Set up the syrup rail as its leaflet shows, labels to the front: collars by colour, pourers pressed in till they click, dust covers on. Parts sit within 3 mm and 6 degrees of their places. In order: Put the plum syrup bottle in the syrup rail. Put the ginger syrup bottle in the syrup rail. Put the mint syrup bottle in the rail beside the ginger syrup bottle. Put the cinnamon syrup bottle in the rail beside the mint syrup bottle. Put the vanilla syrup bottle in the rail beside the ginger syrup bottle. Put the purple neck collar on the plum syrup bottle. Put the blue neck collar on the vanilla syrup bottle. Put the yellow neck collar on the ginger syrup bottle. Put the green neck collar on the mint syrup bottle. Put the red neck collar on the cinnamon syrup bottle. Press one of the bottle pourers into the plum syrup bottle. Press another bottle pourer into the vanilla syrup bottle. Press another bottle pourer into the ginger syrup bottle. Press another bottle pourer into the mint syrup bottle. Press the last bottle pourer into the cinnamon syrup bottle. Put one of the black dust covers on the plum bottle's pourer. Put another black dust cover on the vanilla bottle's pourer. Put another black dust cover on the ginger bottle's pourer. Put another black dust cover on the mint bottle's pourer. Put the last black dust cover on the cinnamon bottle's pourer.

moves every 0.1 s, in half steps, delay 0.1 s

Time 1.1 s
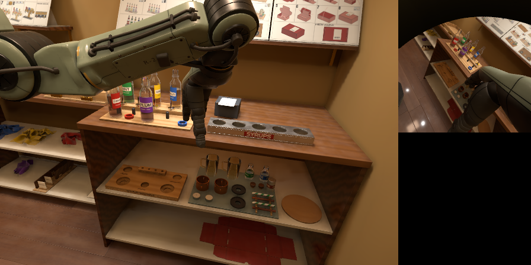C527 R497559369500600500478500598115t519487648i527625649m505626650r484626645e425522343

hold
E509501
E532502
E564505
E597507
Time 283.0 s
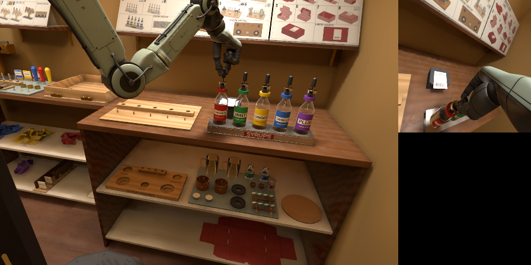C527 R523547474504600503577495564002t520541649i521571650m508552580r487550571e445542407

R500508500
hold
Rt500505499i501494498r500500501
Ri501493498
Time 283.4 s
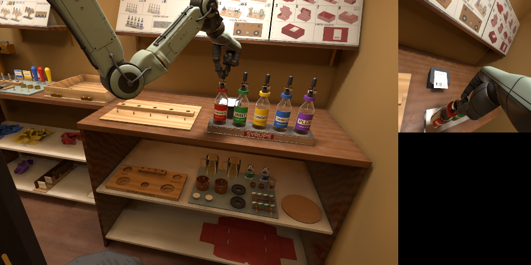C527 R523548474505600504577494563002t520541648i521571650m508552580r487550571e445542407

Rt500506499m500501499r500501499
Rt500503499i500497499m500500499r500500499
Rt501500500i500501500m500499500
Rt500499500m500499501
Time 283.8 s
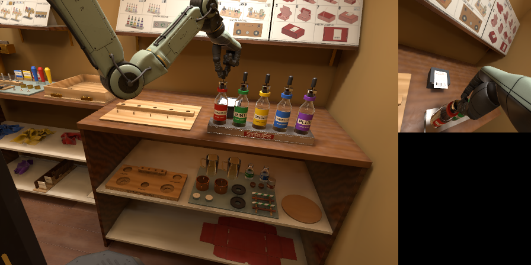C527 R523548474505600504577494563003t520540649i521571650m508553579r487550570e445542407

Ri500501500
Rt500499500i500501500
Rt500498500i499502500
Rt500497500i499503500
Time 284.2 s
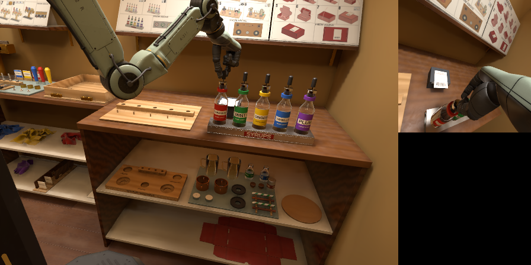C527 R523548474504600503577494563004t520539649i521572650m508552580r487550570e444542407

Ri499503500m500500502r500499503
Rm500500505r500499506
Rm500500506r500499507
Ri500501500m500500506r500499505
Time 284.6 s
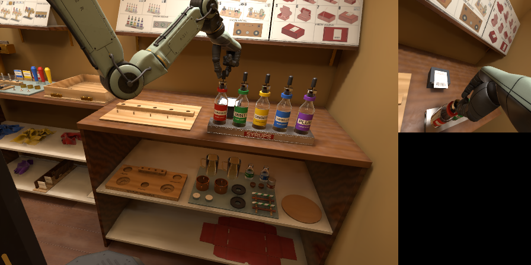C527 R523548474504600503577494563008t520537649i521576650m508552584r487549575e444542407

Rm500500503r500500503
Rm500500503r500500502
Rm500501502
hold
R500484500t500496500i500503500
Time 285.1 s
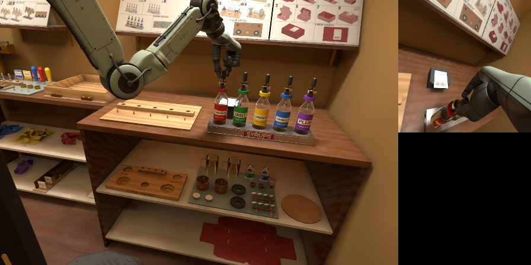C527 R523548474504600503577494563009t520537649i521577650m508552589r487548579e444542407

R500458500t500493500i499507500
R499438491t500490500i499510500
R497430479t500489500i499511500
R492444458t500489500i499511500
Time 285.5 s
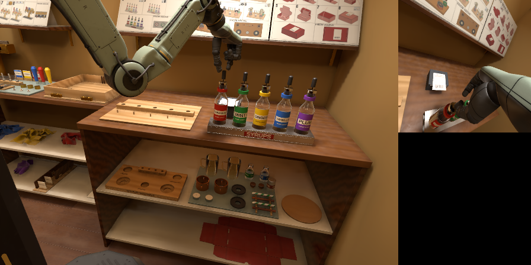C527 R523538473505600504577494563021t520528649i520585650m508553590r487548579e449539410

R487466434t500488500i500511500
R487484431t500488500i500511500
R490492443t500492500
R496496465
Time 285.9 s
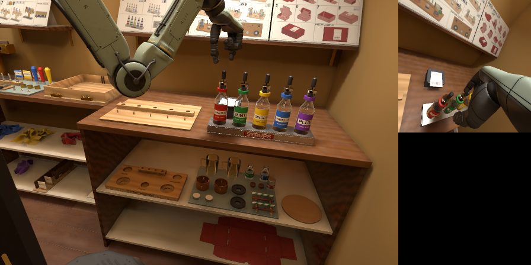C527 R521531460505600504577494563043t519514649i520599650m508553590r487548579e449541405

R497500488
hold
hold
hold
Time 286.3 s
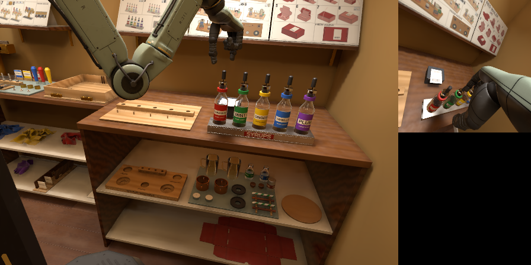C527 R520531457504600504577494563046t519512649i520601650m508553590r487548579e449541404

hold
hold
hold
hold
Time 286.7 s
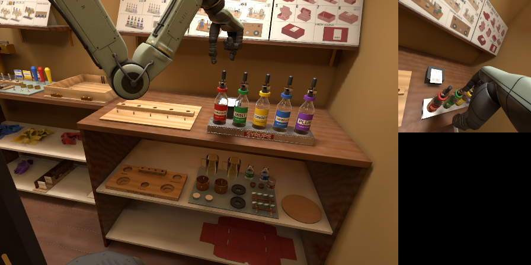C527 R520531457504600503577494563046t519512649i520601650m508553590r487548579e449541404

hold
hold
hold
hold
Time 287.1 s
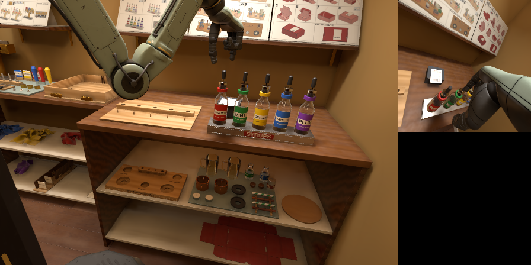C527 R520531457504600503577494563046t519512649i520601650m508553590r487548579e449541404

hold
hold
hold
hold
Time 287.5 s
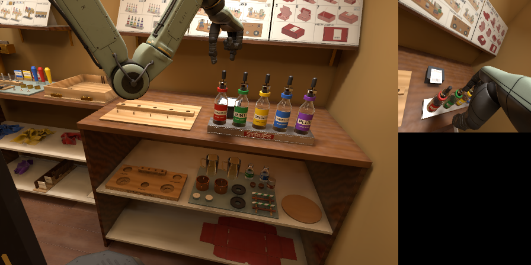C527 R520531457504600503577494563046t519512649i520601650m508553590r487548579e449541404

done
